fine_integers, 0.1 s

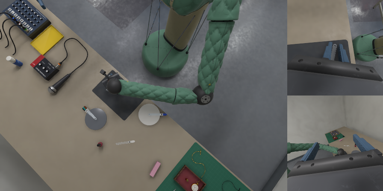R 675 -131 538, 23 97 -7, 97 -23 -3, 110. L 699 40 18, -14 -60 -79, -97 23 0, 20. Camera 773 435 1071, -14 -13 -98, -72 69 1
67461,-13066,53752,-14473,-11107,-13188,11000,69866,3965,1764,15918,-20135,5466,2011

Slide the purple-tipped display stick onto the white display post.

67459,-13074,53749,-14475,-11118,-13193,11000,70281,4339,2764,16443,-19793,5628,2711
